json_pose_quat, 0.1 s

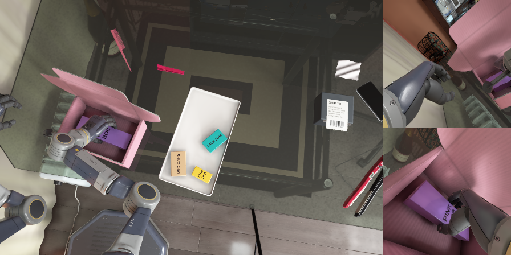R 544 -6 780, -3 -21 -98, 97 -26 3, 55, tips 15 7 124, 21 77 125, 4 77 125, -12 78 122, -28 74 109. L 520 212 1003, 33 -9 -94, -91 24 -34, 35, tips 15 -22 124, 21 -72 126, 4 -72 125, -12 -73 122, -27 -75 109. Base. Camera 282 -375 1919, 26 3 -96, 10 -99 -1
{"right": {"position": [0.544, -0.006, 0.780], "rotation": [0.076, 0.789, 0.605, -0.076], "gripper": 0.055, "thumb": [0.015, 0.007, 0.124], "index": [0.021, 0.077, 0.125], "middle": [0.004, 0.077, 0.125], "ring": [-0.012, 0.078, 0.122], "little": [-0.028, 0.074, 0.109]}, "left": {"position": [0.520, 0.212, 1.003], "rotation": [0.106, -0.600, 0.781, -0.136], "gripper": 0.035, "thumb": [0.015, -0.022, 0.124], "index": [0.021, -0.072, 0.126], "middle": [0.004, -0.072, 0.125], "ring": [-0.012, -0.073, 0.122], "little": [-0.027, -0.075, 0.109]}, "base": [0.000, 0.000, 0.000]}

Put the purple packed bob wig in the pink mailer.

{"right": {"position": [0.544, -0.006, 0.781], "rotation": [0.075, 0.789, 0.605, -0.076], "gripper": 0.057, "thumb": [0.015, 0.005, 0.124], "index": [0.021, 0.079, 0.125], "middle": [0.004, 0.079, 0.125], "ring": [-0.012, 0.080, 0.122], "little": [-0.028, 0.076, 0.109]}, "left": {"rotation": [0.106, -0.600, 0.781, -0.135], "thumb": [0.015, -0.022, 0.125]}}
